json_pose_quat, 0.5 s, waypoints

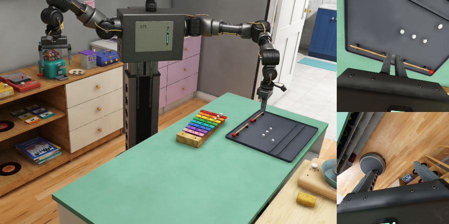R 350 -528 1146, 0 0 -100, 0 -100 0, 110. L 518 513 888, 0 1 -100, 67 -74 0, 13. Base. Camera 1995 -528 1688, -85 29 -44, 30 95 5
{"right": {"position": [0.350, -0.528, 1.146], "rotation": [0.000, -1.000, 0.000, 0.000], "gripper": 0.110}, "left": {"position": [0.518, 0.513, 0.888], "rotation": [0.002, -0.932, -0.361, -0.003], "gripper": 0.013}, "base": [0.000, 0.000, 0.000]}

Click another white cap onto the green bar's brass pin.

{"right": {"position": [0.350, -0.528, 1.147]}, "left": {"position": [0.505, 0.313, 0.889], "rotation": [0.000, -0.932, -0.361, 0.000], "gripper": 0.000}}
